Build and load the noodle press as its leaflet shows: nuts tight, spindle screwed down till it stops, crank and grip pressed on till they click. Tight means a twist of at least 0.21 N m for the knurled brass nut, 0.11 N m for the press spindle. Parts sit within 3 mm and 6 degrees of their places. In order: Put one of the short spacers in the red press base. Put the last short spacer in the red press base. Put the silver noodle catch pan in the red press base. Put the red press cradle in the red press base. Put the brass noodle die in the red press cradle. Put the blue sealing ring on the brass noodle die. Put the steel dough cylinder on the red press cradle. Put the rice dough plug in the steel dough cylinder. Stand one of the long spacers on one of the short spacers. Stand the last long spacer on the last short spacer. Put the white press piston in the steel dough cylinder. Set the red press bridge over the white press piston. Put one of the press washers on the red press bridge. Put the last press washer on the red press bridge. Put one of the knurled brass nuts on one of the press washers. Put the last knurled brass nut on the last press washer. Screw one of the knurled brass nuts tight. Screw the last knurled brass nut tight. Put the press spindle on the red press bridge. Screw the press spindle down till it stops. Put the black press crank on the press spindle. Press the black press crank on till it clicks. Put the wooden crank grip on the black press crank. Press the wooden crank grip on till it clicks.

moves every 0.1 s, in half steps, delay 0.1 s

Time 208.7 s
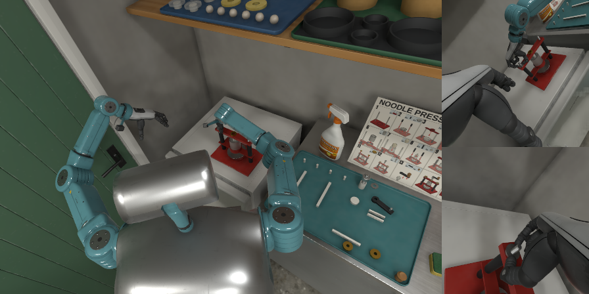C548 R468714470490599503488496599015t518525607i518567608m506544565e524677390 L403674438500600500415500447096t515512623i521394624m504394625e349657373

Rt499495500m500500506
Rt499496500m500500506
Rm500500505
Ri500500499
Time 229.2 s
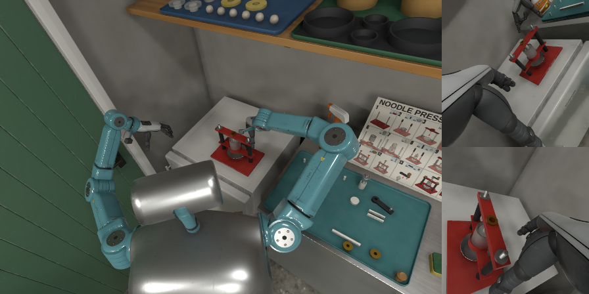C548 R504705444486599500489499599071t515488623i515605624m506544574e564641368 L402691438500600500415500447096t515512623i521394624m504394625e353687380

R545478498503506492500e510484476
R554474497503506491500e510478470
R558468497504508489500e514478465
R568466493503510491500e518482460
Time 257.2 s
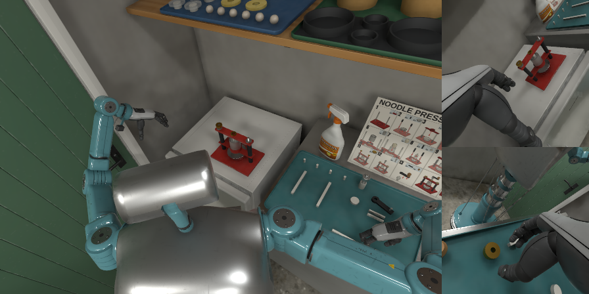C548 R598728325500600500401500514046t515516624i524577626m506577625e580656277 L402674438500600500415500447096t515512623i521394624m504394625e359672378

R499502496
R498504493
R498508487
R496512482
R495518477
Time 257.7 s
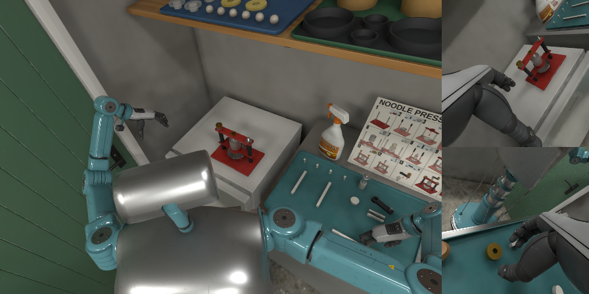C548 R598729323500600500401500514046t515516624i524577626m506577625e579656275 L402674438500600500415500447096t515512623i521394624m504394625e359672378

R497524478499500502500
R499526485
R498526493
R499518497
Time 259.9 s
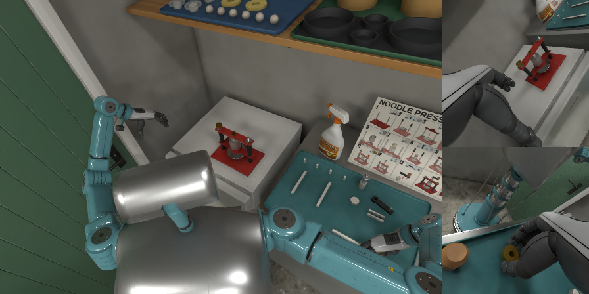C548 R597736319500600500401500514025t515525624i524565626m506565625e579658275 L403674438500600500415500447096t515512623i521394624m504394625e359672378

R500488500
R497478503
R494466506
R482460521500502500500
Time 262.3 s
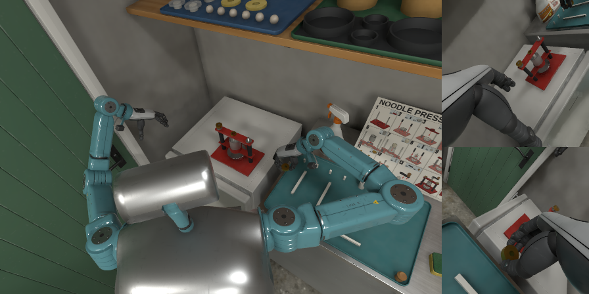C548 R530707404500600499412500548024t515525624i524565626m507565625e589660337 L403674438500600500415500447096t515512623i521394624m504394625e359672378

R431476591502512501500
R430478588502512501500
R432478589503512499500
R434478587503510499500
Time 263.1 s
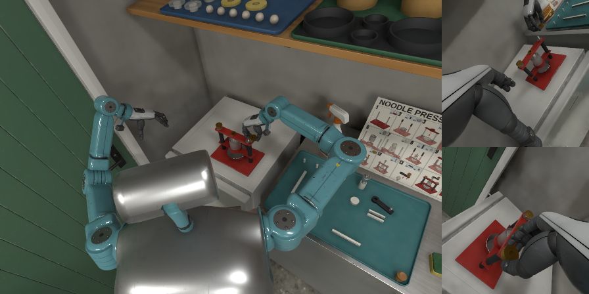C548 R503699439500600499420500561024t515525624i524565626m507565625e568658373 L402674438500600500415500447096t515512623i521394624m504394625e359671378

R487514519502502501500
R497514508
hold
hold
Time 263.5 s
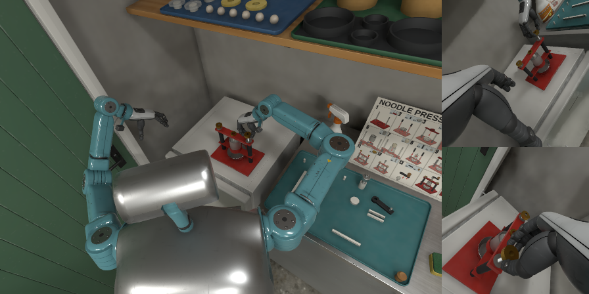C548 R500701443499600500421499562024t515525624i524565626m507565625e566659374 L403674438500600500415500447096t515512623i521394624m504394625e359672378

hold
R502502501
R502504501
R501506503
R501508503
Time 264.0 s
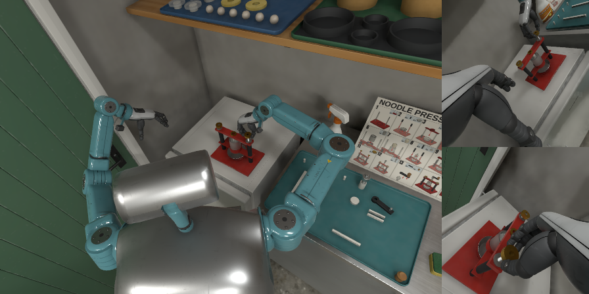C548 R500702443499600500421499562024t515525624i524565626m507565625e566660374 L402674438500600500415500447096t515512623i521394624m504394625e359672378

R500510500
R500510500
R500510500
R500510500
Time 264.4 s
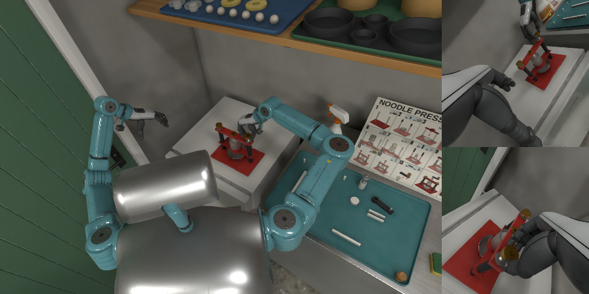C548 R500704443499600500421499562024t515525624i524565626m507565625e566661374 L402674438500600500415500447096t515512623i521394624m504394625e359672378

R500508500
R502508501
R500508500
R500510500
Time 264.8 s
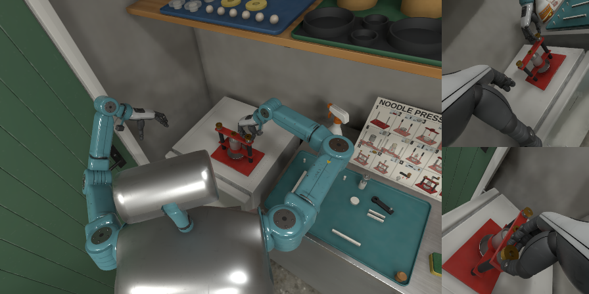C548 R500706443499600500421499562024t515525624i524565626m507565625e566661374 L402674438500600500415500447096t515512623i521394624m504394625e359672378

R500510500
R500508500
hold
R500500500
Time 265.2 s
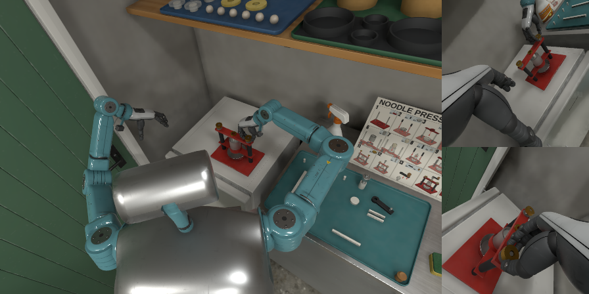C548 R500707443499600500421499562024t515526624i524565626m507565625e566662374 L402674438500600500415500447096t515512623i521394624m504394625e359671378

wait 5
R502500501500502500500
R502500501500516500500
R500502500500530500500
R500502500500538500500
R502502501500538500500
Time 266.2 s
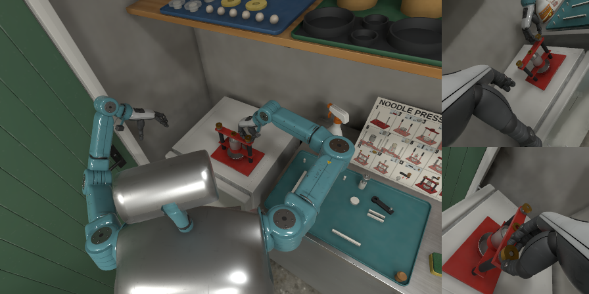C548 R500707443499600500431499572024t515526624i524565626m507565625e567661373 L402674438500600500415500447096t515512623i521394624m504394625e359672378

R502502501500538500500
R502502501500540500500
R502502501500540500500
R502502501500538500500
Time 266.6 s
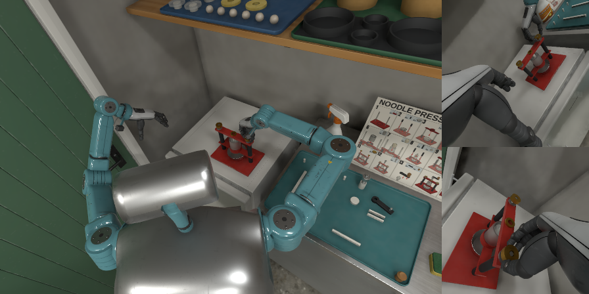C548 R500707443499600501454499589024t515526624i524565626m507565625e567660373 L402674437500600500415500447096t515512623i521394624m504394625e359672378

R502502501500538500500
R500502500500538500500e488492511
R500502500498538499500
R502502501498538499500
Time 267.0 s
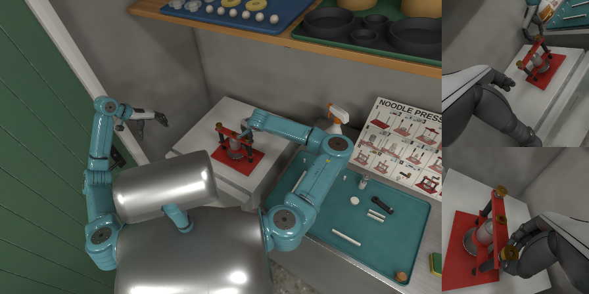C548 R500707443499600501479499598024t515526624i524565626m507565625e564659375 L402674437500600500415500447096t515512623i521394624m504394625e359672378

R502502501500540500500
R500502500500540500500
R500502500501538498500t503516496m499494498
R502502501501538498500
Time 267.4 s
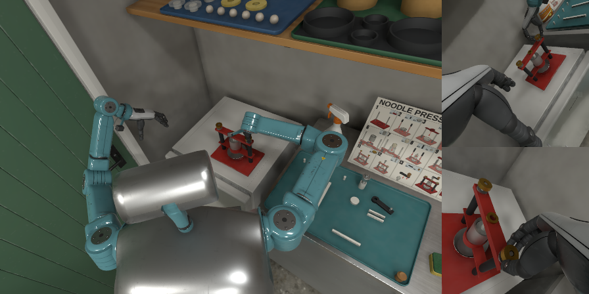C548 R500707443499600501508499600024t515526624i524565626m507565625e560659379 L402674437500600500415500447096t515512623i521394624m504394625e359672378

R502502501500538500500
R502502501498538499500e470494519
R500502500498538499500
R500502500500536500500
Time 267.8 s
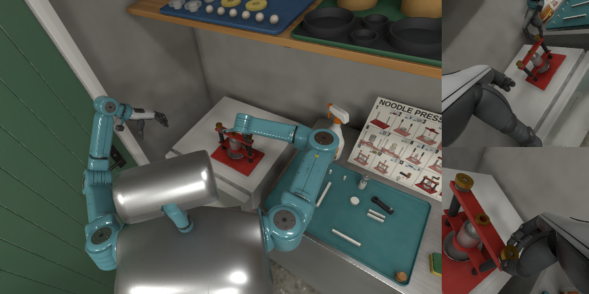C548 R501707443500600500535500594024t516525624i524565626m506564625e555659382 L402674437500600500415500447096t515512623i521394624m504394625e359672378

R500502500500522500500
Rt501517495m500495498
R500502500500502500500
hold
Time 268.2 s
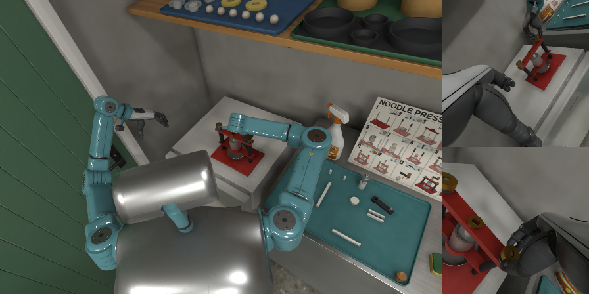C548 R501707443500600500547500588024t516526624i524565626m506564625e552659384 L402674438500600500415500447096t515512623i521394624m504394625e359672378

hold
Rt500508498i499495499m500497499
Rt501500500i500499500m500499500
Rt500499500i500501500m500501500
Rt500499500i500502500m500502500
Rt500499500i500502500m500503500
Rt500498500i500503500m500503500
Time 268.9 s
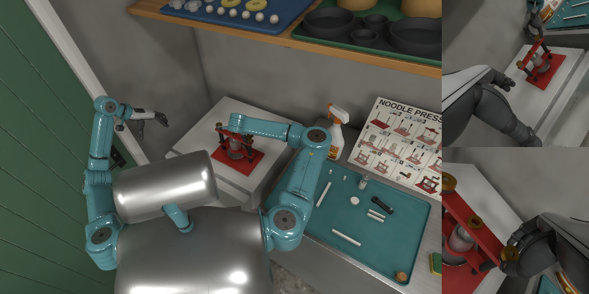C548 R501707443500600500547500588029t516523624i525567626m506567625e552659384 L402674438500600500415500447096t515512623i521394624m504394625e359672378

Rt499493500i500509499m500508500
Rt499494500i499507499
Rt499498500
hold
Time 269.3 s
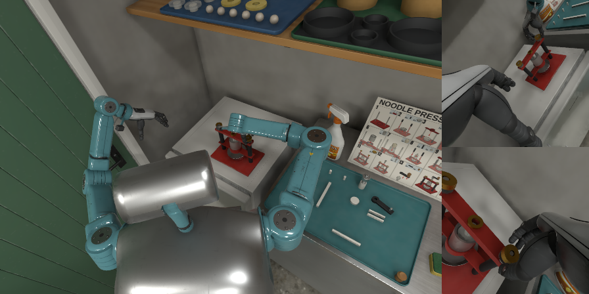C548 R501707443500600500547500588041t515518624i524575625m506574625e552659384 L402674438500600500415500447096t515512623i521394624m504394625e359672378

R500496500
R500492500
R500484500
R500474500
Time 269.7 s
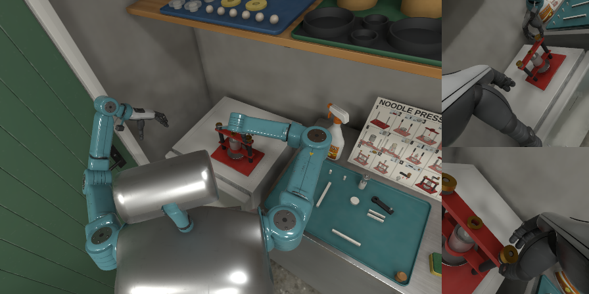C548 R501706443500600500547500588041t515519624i524575625m506575625e552658384 L402674438500600500415500447096t515512623i521394624m504394625e359672378

R500470500m501500500
R500478500
R500488500
hold
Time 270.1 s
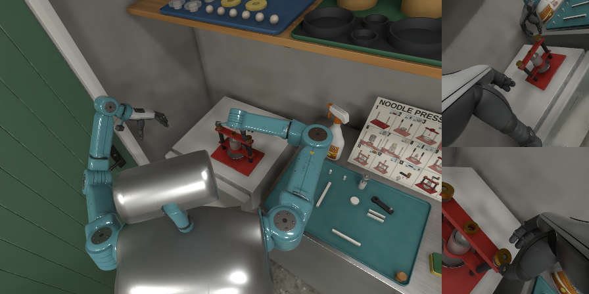C548 R501701443500600501547500588040t515519624i524575625m507575625e552656384 L402674438500600500415500447096t515512623i521394624m504394625e359672378

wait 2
Rt504502500i501504501m500501500
Rt529516498i502521500m500513503
Rt549538485i502542492m499538501
Rt547556468i502558475m498560490
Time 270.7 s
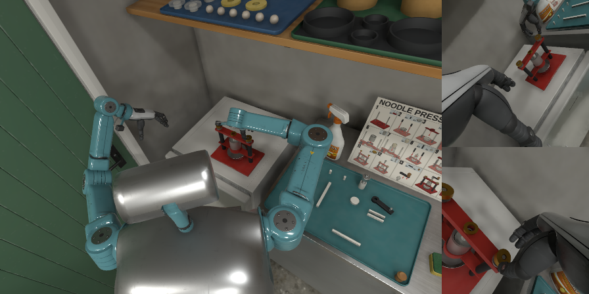C548 R501701443500600500547500588044t533527625i525588626m507583627e552656384 L402674438500600500415500447096t515512623i521394624m504394625e359672378

Rt520564456i501544475m498556481
Rt493552461i500523483m498539477
Rt483531478i500508492
Rt488512492i500502499m500506494
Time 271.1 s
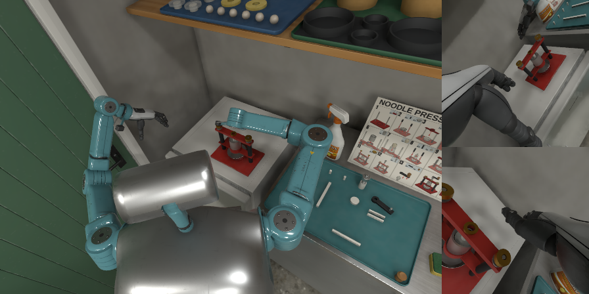C548 R501701443500600500547500588031t565597578i526640601m505648608e552656384 L402674438500600500415500447096t515512623i521394624m504394625e359672378

Rt495498505i501493507m500478515
Rt494488514i502485513m500420517
Rt487481517i502476517m501394478
Rt479480516i501476514m501420441
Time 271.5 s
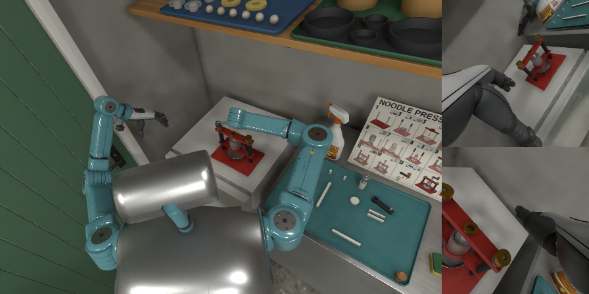C548 R501701443500600500547500588002t553596585i528630610m504596627e552656384 L402674438500600500415500447096t515512623i521394624m504394625e359672378

Rt482486509
Rt489494501m500497474
Rm500501493
Rt500498500
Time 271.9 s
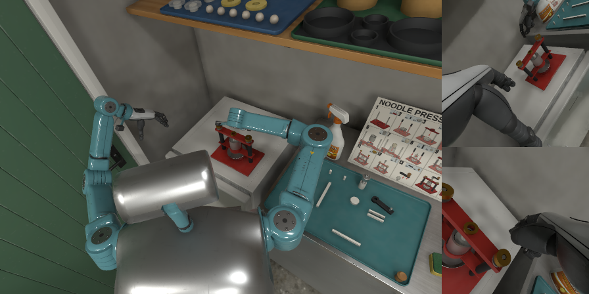C548 R501701443500600500547500588000t533580595i528610621m505540566e552656384 L402674438500600500415500447096t515512623i521394624m504394625e359672378

R500498500t500498500
R499496496497500501500
R498496489493500502500
R496496482490500505500
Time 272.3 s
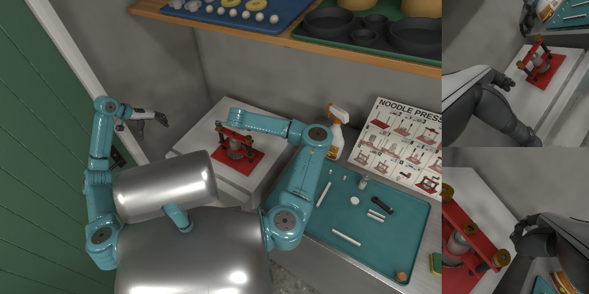C548 R501700443499600499547501588000t533578594i528610621m505540564e552656383 L402674438500600500415500447096t515512623i521394624m504394625e359672378

R493498477485500507500
R493502472482500509500
R494510475485500507500e505498498
R496522482489500507500
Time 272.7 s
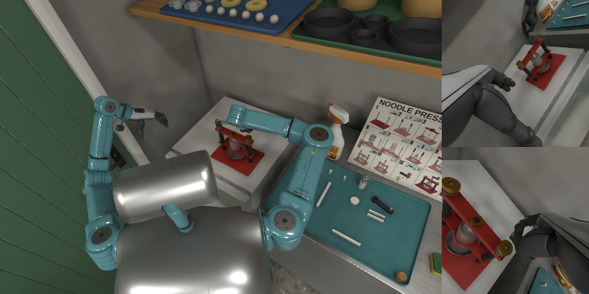C548 R499700437494599489547513587000t533578594i528610621m505540564e553656383 L402674438500600500415500447096t515512623i521394624m504394625e359672378

R498530489492500504500
R499534496
R503526491
R510512476
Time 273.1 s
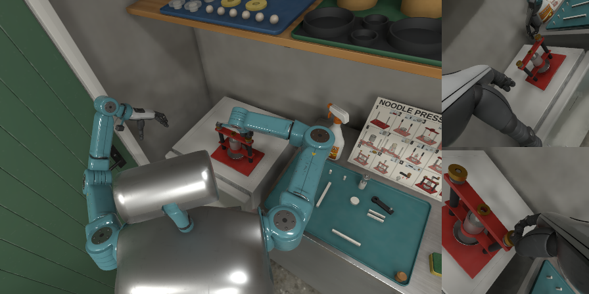C548 R499706435492598484547518587000t533578594i528610621m505540564e554659383 L402674438500600500415500447096t515512623i521394624m504394625e359672378

R512504466
R505500468
R497500472
R494500475i500497502
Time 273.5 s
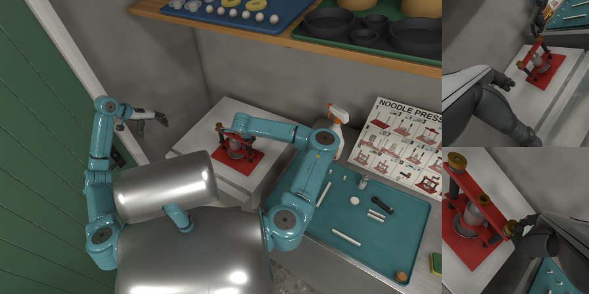C548 R500707429492599485547517587000t533578594i528614619m505540564e558659380 L403674438500600500415500447096t515512623i521394624m504394625e359672378

R489500475i501496502
R484500480i502494502
R477500486i503493503
R473500493i503492503
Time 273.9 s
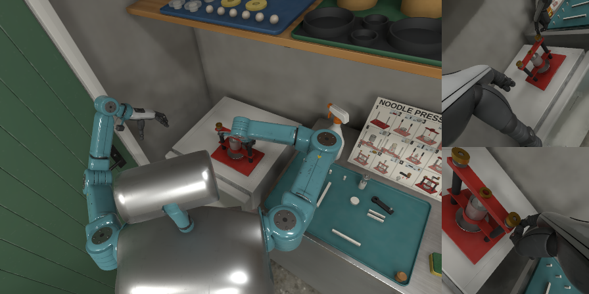C548 R499707424492599485548517586000t533578594i526613620m505540564e558659381 L403674437500600500415500447096t515512623i521394624m504394625e359672378

R470500502
R473500512
R481502519i505500500
R488502523i506504499
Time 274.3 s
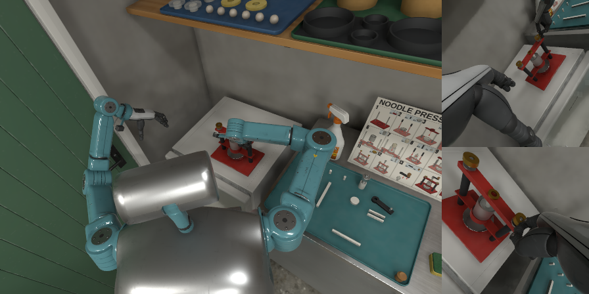C548 R494707424492599485547517586000t533578594i526602624m505540564e554659383 L402673437500600500415500447096t515512623i521394624m504394625e359672378

R495502526i505507498e490494505
R504502527i504509497
R511500525i503510496
R518502521i502510496
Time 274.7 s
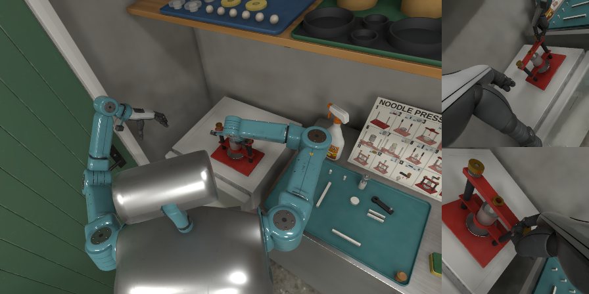C548 R493707428492599485546517587000t533578594i533602624m505540564e552659384 L402674437500600500415500447096t515512623i521394624m504394625e359671378

R522500516i500508497
R527500509i497507497
R522500503i495505498
Ri494502500
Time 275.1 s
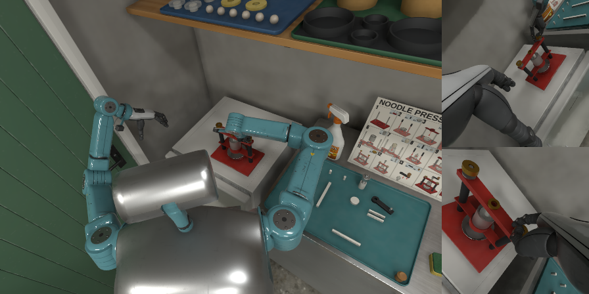C548 R496707431492598484545517587000t533578594i537613619m505540564e554659383 L402674438500600500415500447096t515512623i521394624m504394625e359671378

Ri494500501
R503500499i494500500
Ri493498501
Ri493497502
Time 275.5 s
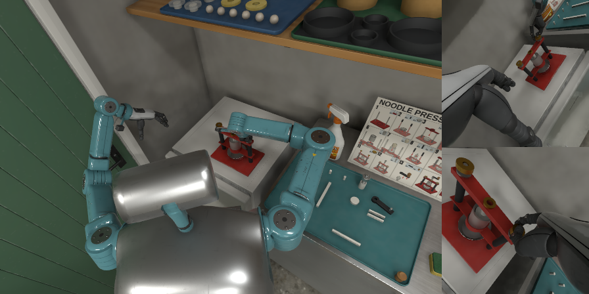C548 R497707431492598485546517587000t533578594i532617618m505540564e555659382 L402674438500600500415500447096t515512623i521394624m504394625e359671378

Ri493496502
Ri495494503
R501500496i497493503
R506500494i498492503
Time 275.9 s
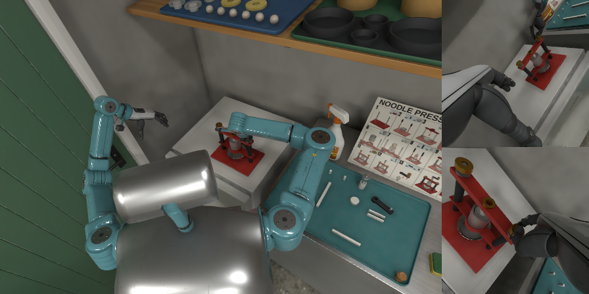C548 R497707431492599485546517587000t533578594i526617618m505540564e555659382 L402674438500600500415500447096t515512623i521394624m504394625e359671378

R513500487i498491504
R512500483i498491504
R507500479i499490504
R500500477i499489504
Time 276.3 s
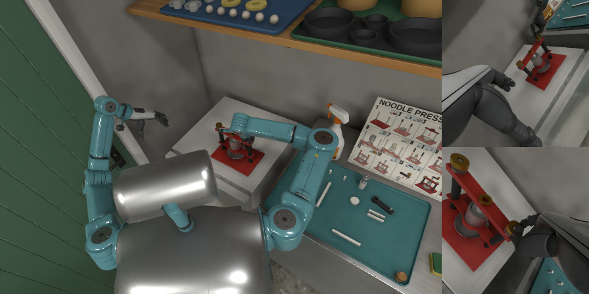C548 R500707429492599485547517587000t533578594i524613620m505540564e557659381 L403674438500600500415500447096t515512623i521394624m504394625e359671378

R495500477i500489504
R488500479i502491503
R482500483
R480500491i503496501
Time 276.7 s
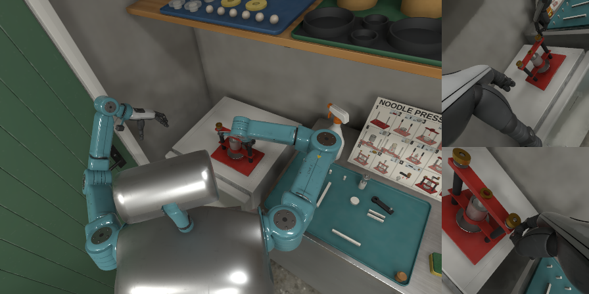C548 R499707425492599485547517587000t533578594i524602624m505540564e558659380 L403674437500600500415500447096t515512623i521394624m504394625e359671378

R477500499i505502499
R478500507i503502500
R483500513i503503499
R487500519i502504499
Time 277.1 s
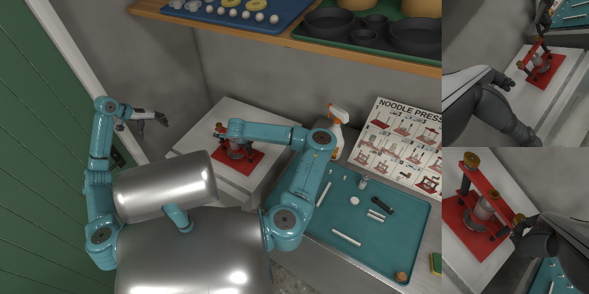C548 R494707425492598485547517587000t533578594i527601625m505540564e554659383 L402674437500600500415500447096t515512623i521394624m504394625e359671378

R492500523i503507498
R500500525i502509497
R507500523i502511496e497492501
R516502522i500512496
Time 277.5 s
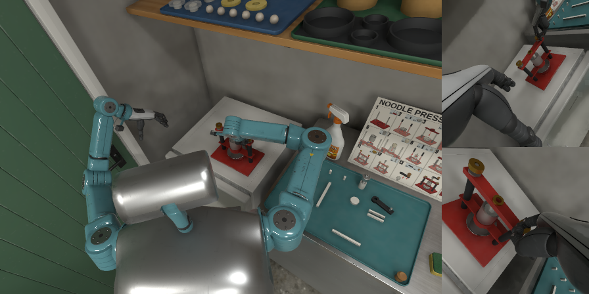C548 R492707429492598484546517587000t533578594i531601624m505540564e552659384 L402674437500600500415500447096t515512623i521394624m504394625e359671378

R523502518i500511496
R528502512i500512496
R530500504i496511495
R529500495i494507497
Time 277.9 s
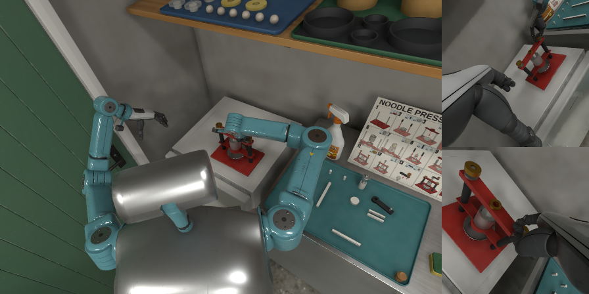C548 R495707431492598484545517587000t533578594i535614619m505540564e554659383 L402674438500600500415500447096t515512623i521394624m504394625e359671378

R523500489i493504498
R514500484
R508500482i497499501
R505500480i499493503
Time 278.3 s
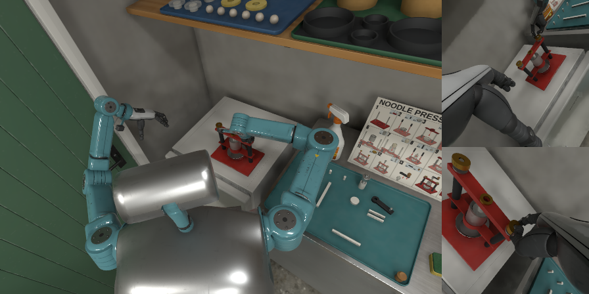C548 R499707429492599485546517587000t533578594i528620616m505540564e557659381 L403674438500600500415500447096t515512623i521394624m504394625e359671378

R498500480i500492504
R490500480i501491504
R483500482i501492504
R476500490i502491504
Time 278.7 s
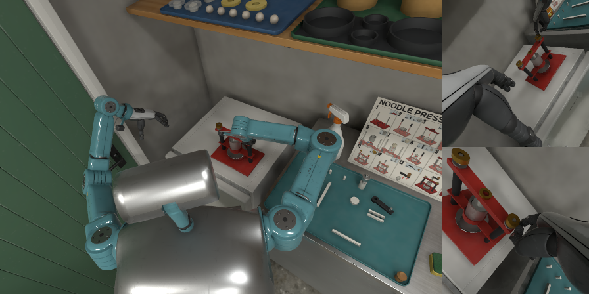C548 R499707425492599485547517586000t533578594i526616618m505540564e558659380 L403674438500600500415500447096t515512623i521394624m504394625e359671378

R472500497i502493503
R472502507i505493503
R474502514i507495502
R480502523i509499500
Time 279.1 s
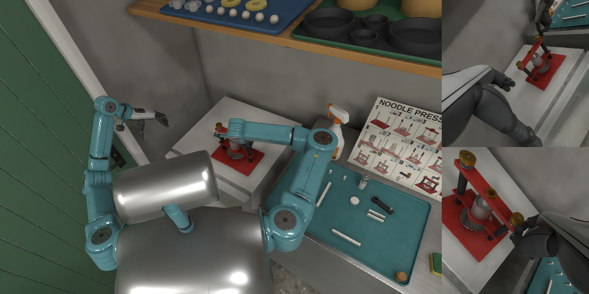C548 R495707424492599485548517586000t533578594i524604624m505540564e554659383 L403673437500600500415500447096t515512623i521394624m504394625e359671378

R489502526i505501500
R500502525i504503499
R507502523i502506498
R514502522i502508497
